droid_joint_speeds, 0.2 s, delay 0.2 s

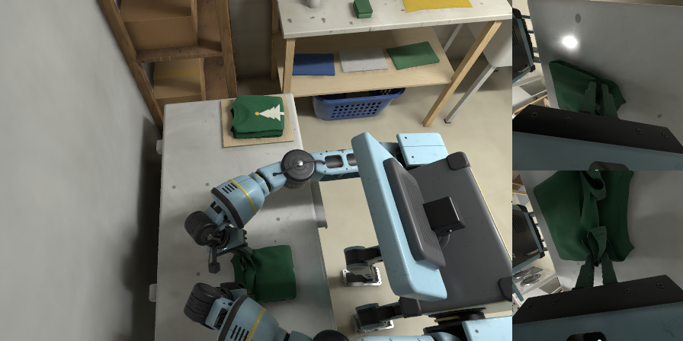R joints 132 3 -99 38 -54 111 -53, 582 -67 891, -50 12 -86, 87 7 -50, 14. L joints 133 2 -101 36 127 -111 -55, 585 68 889, -50 -11 -86, 87 -8 -49, 9. Torso joints 286. Base. Camera 552 224 1940, -2 -48 -88, -99 10 -3

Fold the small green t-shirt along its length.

[0.12, 0.21, -0.01, 0.50, -0.20, -0.44, 0.13, 0.87, 0.20, 0.23, -0.19, 0.55, -0.03, 0.54, 0.10, 0.87, 0.001, 0.000, 0.000, 0.00]
